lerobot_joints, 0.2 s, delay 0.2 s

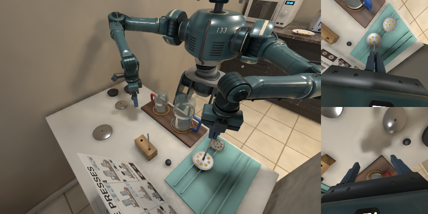R joints 103 50 -118 109 -88 70 100, 430 -230 911, 0 0 -100, -68 -73 0, 90. L joints 89 41 -84 89 -89 97 -116, 507 210 1002, -3 -1 -100, -28 96 0, 5. Torso joints 405. Base. Camera 862 226 1424, -61 -40 -68, -55 83 0
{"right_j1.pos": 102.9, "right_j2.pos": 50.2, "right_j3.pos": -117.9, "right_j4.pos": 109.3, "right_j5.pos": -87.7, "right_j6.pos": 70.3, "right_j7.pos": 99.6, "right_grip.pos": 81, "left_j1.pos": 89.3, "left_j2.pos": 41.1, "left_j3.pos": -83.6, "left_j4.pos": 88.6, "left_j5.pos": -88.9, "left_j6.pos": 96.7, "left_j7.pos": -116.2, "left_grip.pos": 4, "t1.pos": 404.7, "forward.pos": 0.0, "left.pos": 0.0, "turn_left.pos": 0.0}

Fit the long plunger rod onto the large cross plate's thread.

{"right_j1.pos": 102.9, "right_j2.pos": 50.1, "right_j3.pos": -117.9, "right_j4.pos": 109.2, "right_j5.pos": -87.6, "right_j6.pos": 70.3, "right_j7.pos": 99.5, "right_grip.pos": 81, "left_j1.pos": 88.8, "left_j2.pos": 40.7, "left_j3.pos": -83.5, "left_j4.pos": 88.7, "left_j5.pos": -90.3, "left_j6.pos": 97.5, "left_j7.pos": -158.5, "left_grip.pos": 14, "t1.pos": 404.4, "forward.pos": 0.0, "left.pos": -0.1, "turn_left.pos": 0.0}
